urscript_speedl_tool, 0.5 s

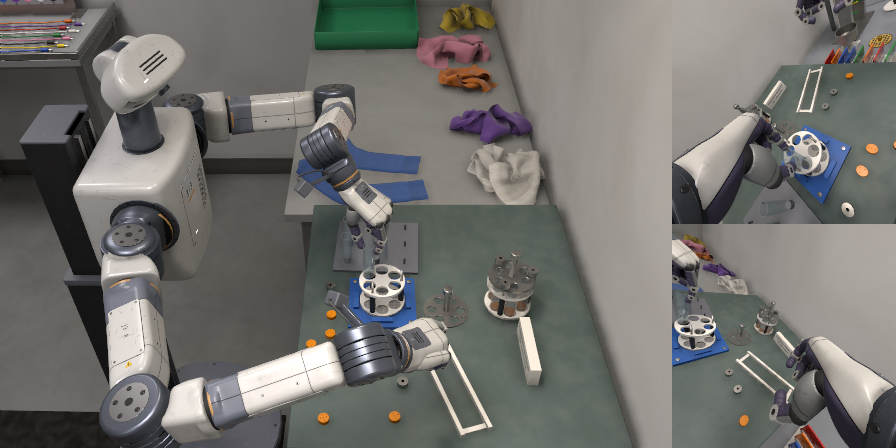R 93 887 703, 2 95 30, 84 -18 51, 22, tips 16 21 106, 17 73 107, 6 44 74, -9 40 66, -21 39 60. L 29 915 1003, 0 100 -1, -84 1 54, 10, tips 15 -30 124, 15 -64 125, 7 -45 63, -10 -43 56, -22 -42 51. Camera 1069, -3 65 76, 100 4 0

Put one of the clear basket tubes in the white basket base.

speedl(in_tool([0.000, 0.000, 0.000, 0.00, 0.00, 0.00]), a=5) # right
rq_move(196) # right
set_thumb([0.000, 0.000, 0.000]) # right
set_index([0.000, 0.000, 0.000]) # right
set_middle([0.000, 0.000, 0.000]) # right
set_ring([0.000, 0.000, 0.000]) # right
set_little([0.000, 0.000, 0.000]) # right
speedl(in_tool([0.000, 0.000, 0.014, 0.01, 0.00, 0.00]), a=5) # left
rq_move(255) # left
set_thumb([0.000, 0.000, 0.000]) # left
set_index([0.000, 0.000, 0.000]) # left
set_middle([0.000, 0.000, 0.000]) # left
set_ring([0.000, 0.000, 0.000]) # left
set_little([0.000, 0.000, 0.000]) # left
